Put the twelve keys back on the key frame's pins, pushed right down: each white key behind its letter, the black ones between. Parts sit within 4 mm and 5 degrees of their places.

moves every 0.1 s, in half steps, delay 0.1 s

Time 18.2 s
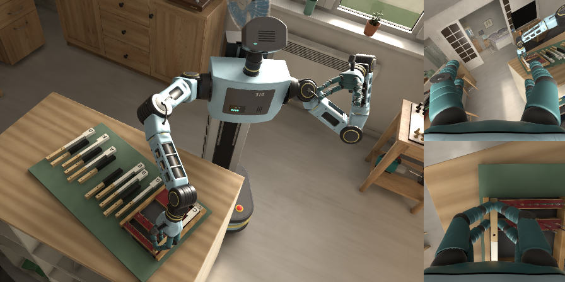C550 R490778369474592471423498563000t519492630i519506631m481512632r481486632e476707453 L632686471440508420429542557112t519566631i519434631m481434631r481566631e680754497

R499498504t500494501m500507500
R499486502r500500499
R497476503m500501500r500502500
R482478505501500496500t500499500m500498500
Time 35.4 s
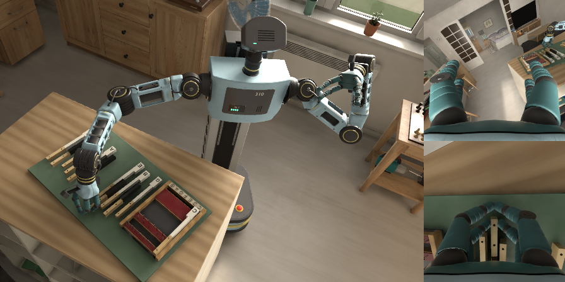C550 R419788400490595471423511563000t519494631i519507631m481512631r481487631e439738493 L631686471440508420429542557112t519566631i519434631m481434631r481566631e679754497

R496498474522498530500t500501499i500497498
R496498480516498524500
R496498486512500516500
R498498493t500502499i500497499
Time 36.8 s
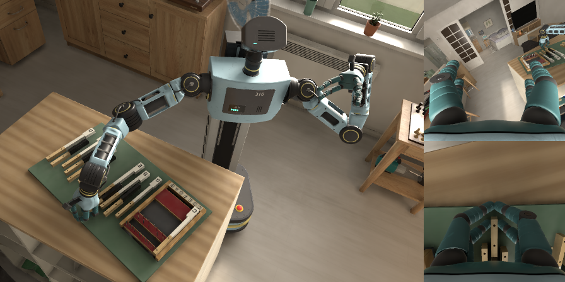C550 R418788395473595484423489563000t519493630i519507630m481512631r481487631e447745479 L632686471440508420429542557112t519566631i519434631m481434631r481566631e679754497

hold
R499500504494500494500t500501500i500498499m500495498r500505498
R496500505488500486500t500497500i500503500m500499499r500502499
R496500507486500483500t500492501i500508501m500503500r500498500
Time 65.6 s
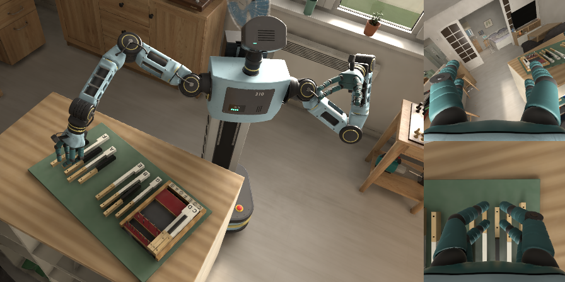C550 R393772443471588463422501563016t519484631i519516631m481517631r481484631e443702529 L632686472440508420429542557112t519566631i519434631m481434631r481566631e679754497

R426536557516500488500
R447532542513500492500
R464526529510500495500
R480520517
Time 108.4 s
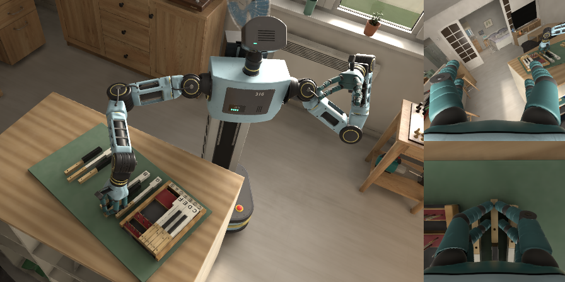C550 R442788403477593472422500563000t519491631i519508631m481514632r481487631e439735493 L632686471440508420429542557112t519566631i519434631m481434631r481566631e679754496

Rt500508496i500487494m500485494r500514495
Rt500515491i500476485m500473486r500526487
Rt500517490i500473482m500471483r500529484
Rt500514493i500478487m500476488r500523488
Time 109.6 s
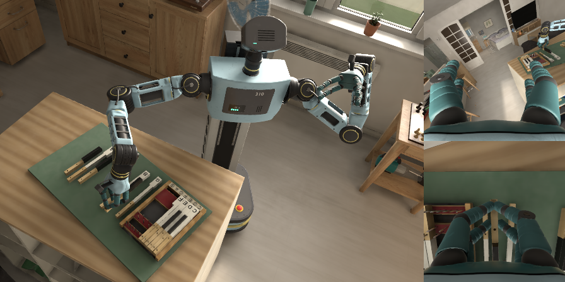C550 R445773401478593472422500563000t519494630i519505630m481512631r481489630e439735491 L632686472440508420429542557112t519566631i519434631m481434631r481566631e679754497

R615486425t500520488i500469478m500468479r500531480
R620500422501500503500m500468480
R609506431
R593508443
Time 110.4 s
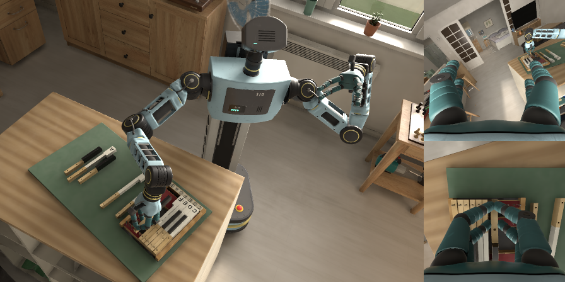C550 R472772382477594474422498563000t519494630i519506630m481511631r481489630e458745464 L632686471440508420429542557112t519566631i519434631m481434631r481566631e680754497

hold
hold
hold
hold
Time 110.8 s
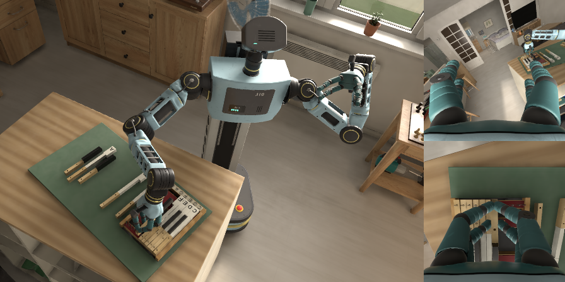C550 R474773381476593473422498563000t519494630i519506630m481511631r481489630e460745463 L632686471440508420429542557112t519566631i519434631m481434631r481566631e679754497

R501504503500502500500
R501508504501504498500
R501512504
R499514504
R497516503
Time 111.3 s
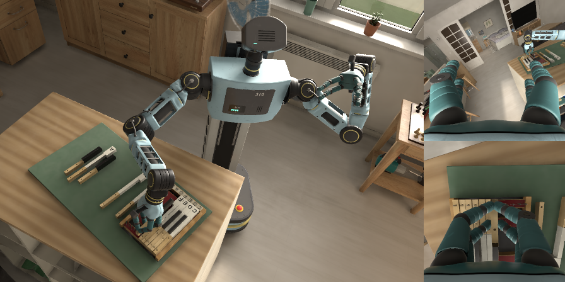C550 R474774381477594474423498564000t519494630i519506630m481511631r481489630e460746463 L632686471440508420429542557112t519566631i519434631m481434631r481566631e679754497

R497516503
R499516504497500503500
R501514504494500505500
hold
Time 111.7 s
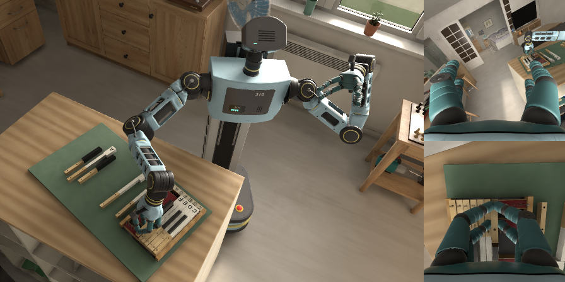C550 R474777381476593474423498564000t519494630i519506630m481511631r481489630e459747464 L632686471440508420429542557112t519566631i519434631m481434631r481566631e679754497

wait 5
R497500503
hold
hold
R497500503497500501500t500511494i500481489m500481490r500519490
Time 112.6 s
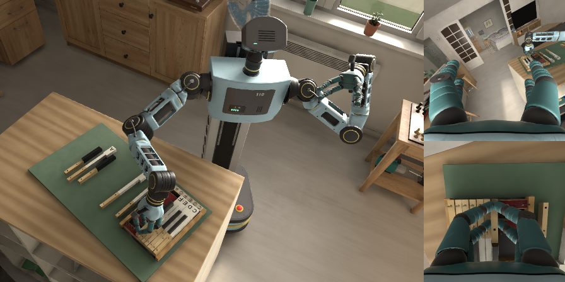C550 R474778382475593472423499564000t519494630i519505630m481511631r481489631e459747465 L632686471440508420429542557112t519566631i519434631m481434631r481566631e679754497

R497502503t500504498i500493497m500493497r500507497
Rt500499500i500501500m500501500r500499500
Rt500497500i500504500m500503500r500497500
R497502503499500502500t500495500i500506500m500505500r500495500
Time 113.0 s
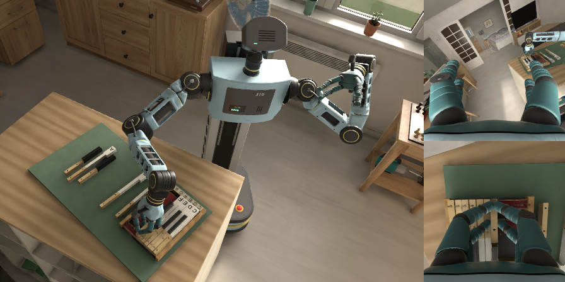C550 R474778382474592471423499564000t519492630i519506631m481513631r481487631e458747465 L632686472440508420429542557112t519566631i519434631m481434631r481566631e679754497

R499500502t500493500i500508500m500506500r500494500
R499490502t500494501i500507501m500502500r500494501
R497478503500500500500r500494501
R484478505501498496500t500498501i500503500r500497501
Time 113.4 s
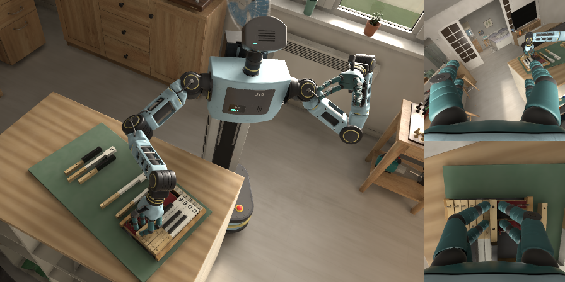C550 R474778382474592471423498564012t519485631i519514631m481517631r481482631e458747465 L632686471440508420429542557112t519566631i519434631m481434631r481566631e679754496

R470486509502496492500r500503500
R470504509504496493500i500501500
R481516507
R491520503
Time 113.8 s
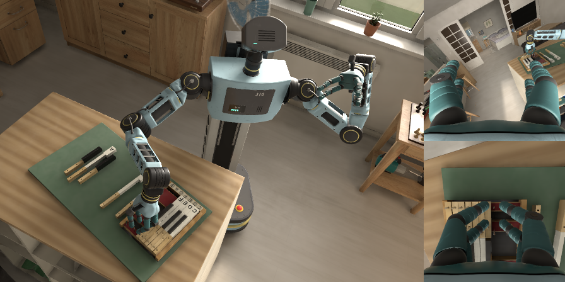C550 R470776383477593472422500563016t519484631i519516631m481516631r481483631e456746467 L632686472440508420429542557112t519566631i519434631m481434631r481566631e679754497

R497516501
R499510502
hold
hold
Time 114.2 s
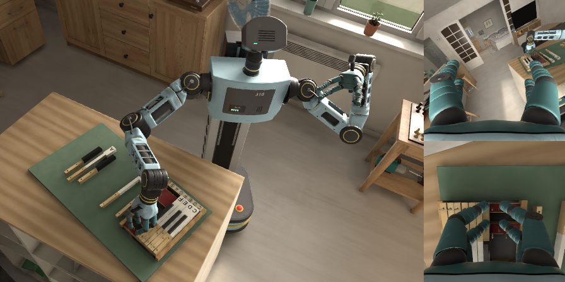C550 R470778383478593472422500563016t519484631i519516631m481516631r481484631e456747467 L632686471440508420429542557112t519566631i519434631m481434631r481566631e679754497

hold
R498484506497500501500
R491466514494500505500
R472456535486500512500r500500501
R454462559481500515500
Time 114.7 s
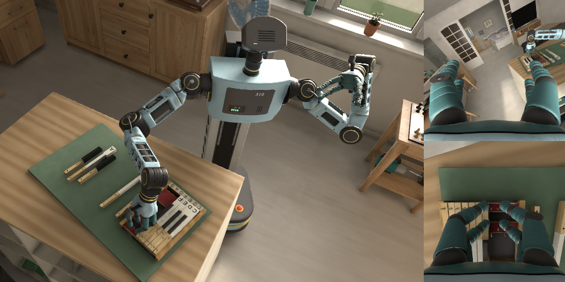C550 R469777383477593471422500563016t519484631i519516631m481516631r481484631e455746468 L632686471440508420429542557112t519566631i519434631m481434631r481566631e679754497

R436478579489500509500
R428496584503500499500
R430516577511500491500
R439534563516500488500
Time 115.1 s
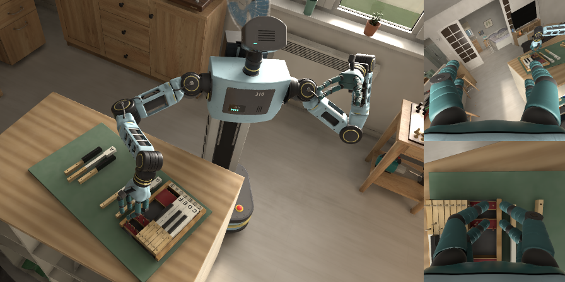C550 R460773395473590465422500563016t519484631i519516631m481516631r481484632e445742480 L632686472440508420429542557112t519566631i519434631m481434631r481566631e679754496

R454538546
R468534534509502492500
R483526520
R492520512
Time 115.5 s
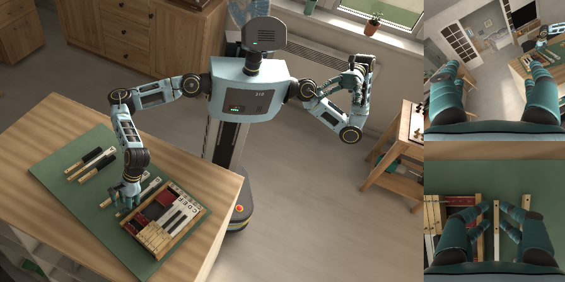C550 R453778401477593471422500563016t519484631i519516631m481516631r481484632e440737489 L632686471440508420429542557112t519566631i519434631m481434631r481566631e679754497

R496512505502500501500
hold
hold
hold
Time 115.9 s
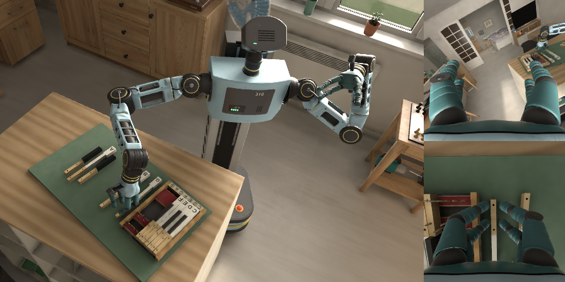C550 R452781403478593472422500563016t519484631i519516631m481516631r481484632e440737490 L632686471440508420429542557112t519566631i519434631m481434631r481566631e679754496

R501508503500498500500
R499518502
R499526502
R499526502500498500500
R501522503
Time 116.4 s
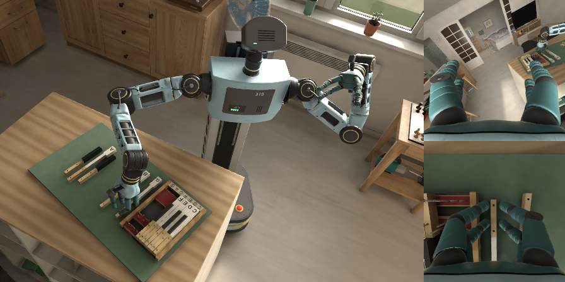C550 R452783402478593472422500562016t519484631i519516631m481516631r481484632e440737490 L632686471440508420429542557112t519566631i519434631m481434631r481566631e679754497

R501514503
R499508504500502500500
R496504505
R494500506500504500500
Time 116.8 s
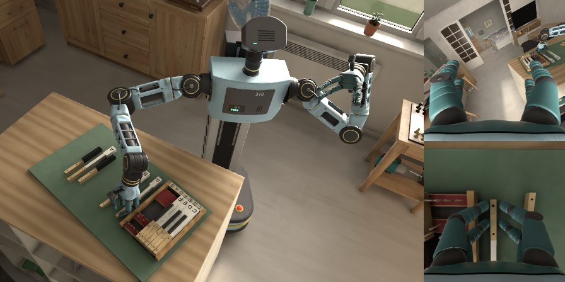C550 R452786403478593472421500562016t519484631i519516631m481516631r481484632e440738491 L632686471440508420429542557112t519566631i519434631m481434631r481566631e679754497

R494500506500504500500
R496500505
R499502502
R502506501
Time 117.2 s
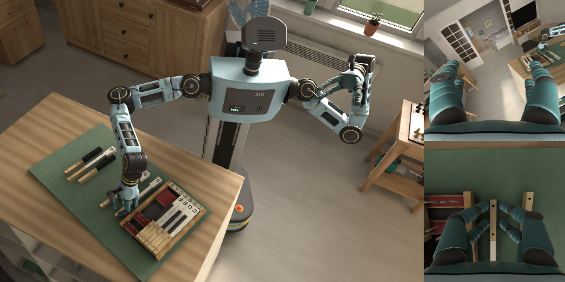C550 R451786403477593473423500564016t519484631i519516631m481516631r481484632e440737491 L632686471440508420429542557112t519566631i519434631m481434631r481566631e679754497

R502510501
hold
hold
hold
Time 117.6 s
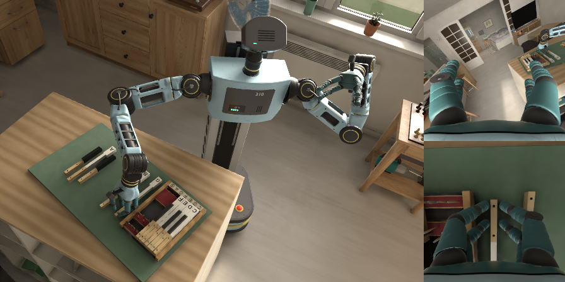C550 R451787403477593473423500564016t519484631i519516631m481516631r481484632e440738491 L632686471440508420429542557112t519566631i519434631m481434631r481566631e679754497

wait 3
R501498503
hold
hold
R502500501498502499500t500505500i500495500m500496500r500506499
hold
R502502501t500505500i500495500m500496500r500506500
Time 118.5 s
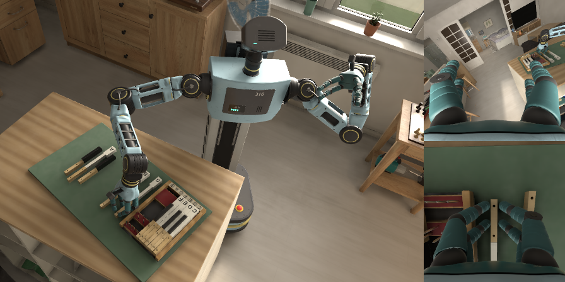C550 R451788403477593472423500564011t519487631i519514631m481515631r481486631e440738491 L632686471440508420429542557112t519566631i519434631m481434631r481566631e679754497

Rt500506500i500495500m500501500r500502500
Rt500505500i500495500m500501500r500499500
Rt500506500i500495500
Ri500495500m500499500
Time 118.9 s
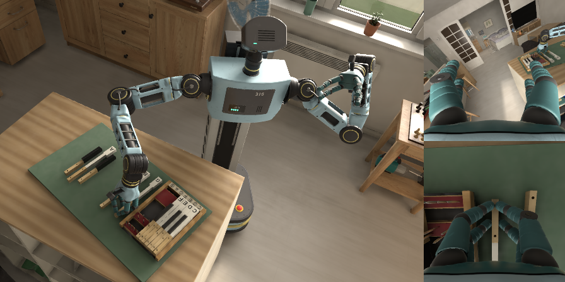C550 R451788403477593472423500564000t519493631i519509631m481515631r481488632e440738491 L632686472440508420429542557112t519566631i519434631m481434631r481566631e679754497

R499500502t500508496i500487494m500486495r500515494
Rt500516490i500475485m500473487r500528486
Rt500522486i500467477m500466479r500535478
Rt500520488i500471480m500470482r500531481
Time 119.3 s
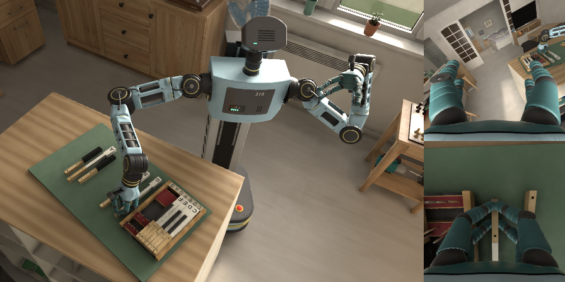C550 R451788403477593472423500564000t519495631i519507631m481512631r481490631e440738491 L632686471440508420429542557112t519566631i519434631m481434631r481566631e679754496

R499498502t500521486i500468477m500467479r500533478
R499490502
R499478502t500519488i500471480m500470482r500530481
R499450502t500515492i500476486m500476487r500525487
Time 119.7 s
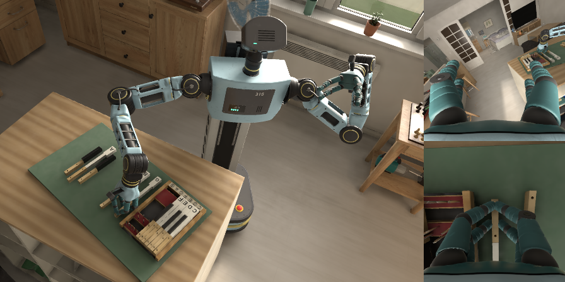C550 R451787403477593472423500564000t519495630i519507631m481512631r481491631e440738491 L632686471440508420429542557112t519566631i519434631m481434631r481566631e679754497

R504426499
R519408485502500501500
R540408464t500517491i500475484m500474486r500527485
R565432439502498501500
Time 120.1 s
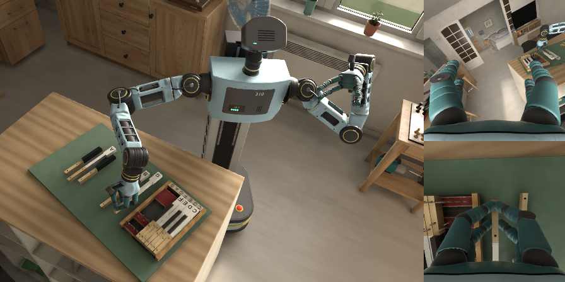C550 R452776402477593472423500564000t519495630i519507631m481512631r481490631e440737490 L632686472440508420429542557112t519566631i519434631m481434631r481566631e679754497

R585464422502498501500t500518489i500472481m500471483r500529482
R590490419501496503500t500520488i500469479m500468481r500532480
R581504427t500521487i500468477m500467479r500533478
R563508444
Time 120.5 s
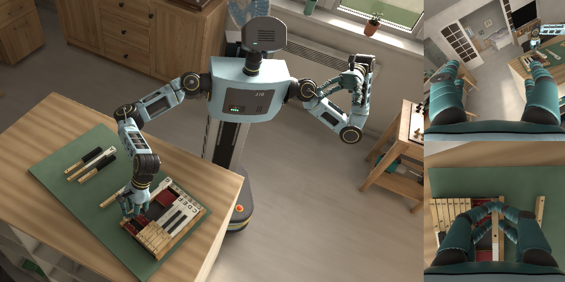C550 R464771390477594474423499563000t519495630i519507631m481512631r481491631e449743474 L632686471440508420429542557112t519566631i519434631m481434631r481566631e679754497

R545508462499498502500
R525510479
R511512491t500519488i500471480m500470482r500530481
Rt500515491i500476485m500476487r500525486
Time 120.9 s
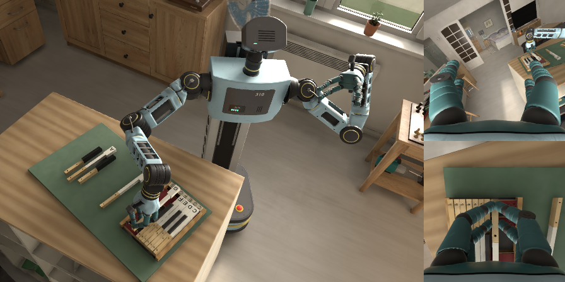C550 R471772384477594474422498563000t519495630i519507631m481512631r481491631e457745466 L632686471440508420429542557112t519566631i519434631m481434631r481566631e680754497

R502506501i500476486
Rt500515492
hold
hold
hold
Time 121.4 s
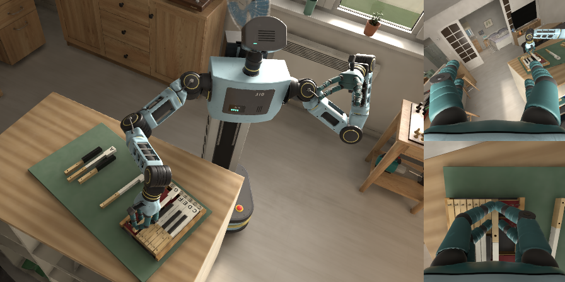C550 R472773383477593473422498563000t519495630i519507631m481512631r481490631e457745466 L632686471440508420429542557112t519566631i519434631m481434631r481566631e679754497

R501502503501502498500
R501506503501504498500
R501510503
R501512503
R501514503
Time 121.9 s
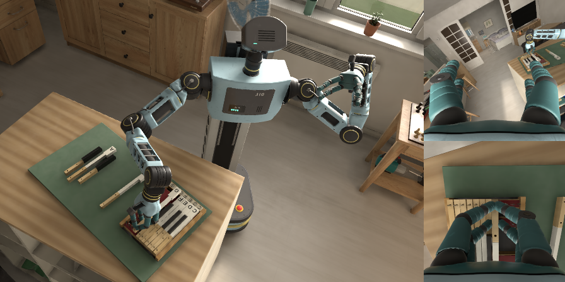C550 R472774383477594474423499564000t519495630i519507631m481512631r481490631e457746466 L632686471440508420429542557112t519566631i519434631m481434631r481566631e679754497

R499516504
R499516504497500501500
R498514506497500503500
R501510504
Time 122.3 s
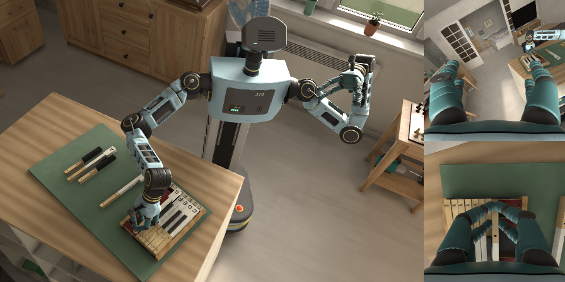C550 R472777383477594474423499564000t519495630i519507631m481512631r481490631e457746466 L632686471440508420429542557112t519566631i519434631m481434631r481566631e679754497

R501504504497500503500
Rt500517491i500475484m500474486r500527485
Rt500519490i500472482m500471484r500529482
Rt500521488i500469479m500468481r500532479
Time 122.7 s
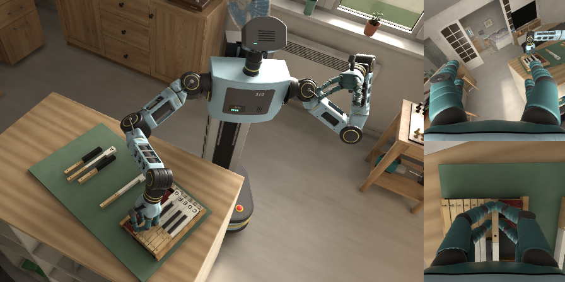C550 R472778384475593472423499564000t519495630i519507631m481512631r481490631e456747467 L632686471440508420429542557112t519566631i519434631m481434631r481566631e679754497

Rt500521487i500468478m500467480r500533478
Rt500517491i500475484m500474486r500526485
R499502504t500506497i500491496m500491496r500510496
R499502504497500501500t500499500i500501500m500501500r500499500
Rt500497500i500504500m500503500r500497500
Rt500495500i500506500m500505500r500495500
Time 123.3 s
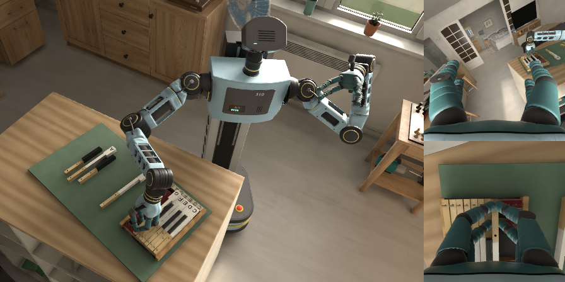C550 R472778384475592471423499564000t519495631i519507631m481514631r481489631e456747467 L632686471440508420429542557112t519566631i519434631m481434631r481566631e679754497

Rt500491500i500508500m500508500r500492500
Rm500509500r500492500
R501488503t500494500m500506500r500492500
R499478502m500498500r500494500
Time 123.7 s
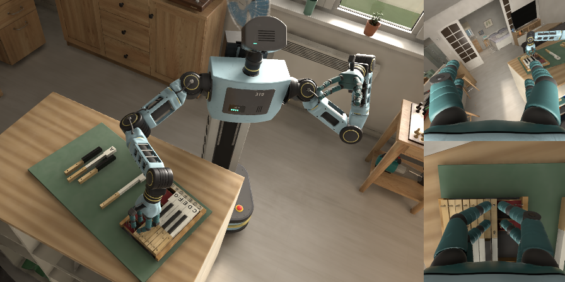C550 R472778384474592471423499564012t519486631i519515631m481520631r481484631e456747468 L632686472440508420429542557112t519566631i519434631m481434631r481566631e679754497

R484476505501498496500m500494500r500497500
R467488511504498493500r500503500
R467504511r500505500
R477516507
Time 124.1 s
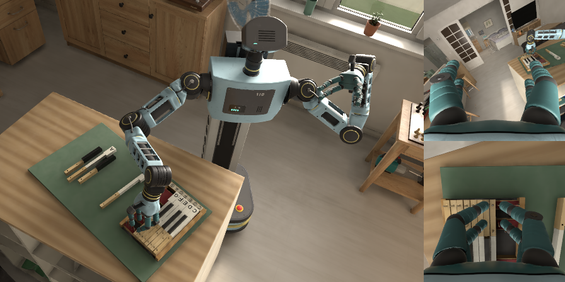C550 R470775384476593471423499563016t519484631i519516631m481518631r481479631e455746468 L632686471440508420429542557112t519566631i519434631m481434631r481566631e679754497

R491520503
R497516501
hold
hold
